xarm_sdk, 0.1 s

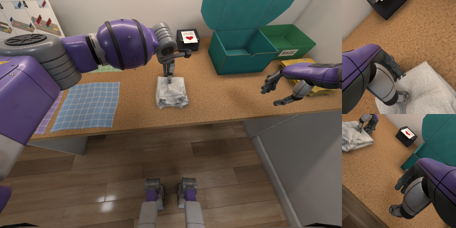R 387 -317 154, 0 0 -100, 94 33 1, 34, tips 15 23 124, 21 71 125, 4 72 125, -13 72 122. L 595 5 25, -21 1 -98, -98 6 21, 34, tips 15 -22 124, 21 -71 125, 4 -71 125, -13 -72 121. Base. Head 0 62. Camera 170 0 443, 47 0 -88, 0 -100 0
right.set_servo_cartesian([387.3, -317.0, 153.9, 179.7, -0.1, 109.4])
right.set_gripper_position(297)
right.move_thumb(14.6, 22.9, 124.2)
right.move_index(21.2, 71.3, 125.3)
right.move_middle(4.2, 71.5, 125.2)
right.move_ring(-13.0, 71.7, 121.5)
left.set_servo_cartesian([595.2, 5.0, 25.5, 168.1, 0.0, -93.5])
left.set_gripper_position(301)
left.move_thumb(15.1, -22.0, 124.0)
left.move_index(21.1, -71.1, 125.2)
left.move_middle(4.1, -70.9, 124.9)
left.move_ring(-12.5, -71.6, 121.4)
base.move(0.0, 0.0, 0.0)
head.move(0.0, 62.1)

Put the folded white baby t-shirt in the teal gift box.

right.set_servo_cartesian([387.3, -317.0, 153.8, 179.7, -0.1, 109.4])
right.set_gripper_position(299)
right.move_thumb(14.7, 22.7, 124.2)
right.move_index(21.1, 71.4, 125.3)
right.move_middle(4.2, 71.6, 125.1)
right.move_ring(-12.9, 71.7, 121.5)
left.set_servo_cartesian([595.3, 5.0, 20.5, 168.1, 0.0, -93.5])
left.set_gripper_position(303)
left.move_thumb(15.2, -21.8, 124.0)
left.move_index(21.1, -71.1, 125.1)
left.move_middle(4.1, -71.0, 124.8)
left.move_ring(-12.5, -71.7, 121.3)
base.move(-0.2, 0.0, 0.0)
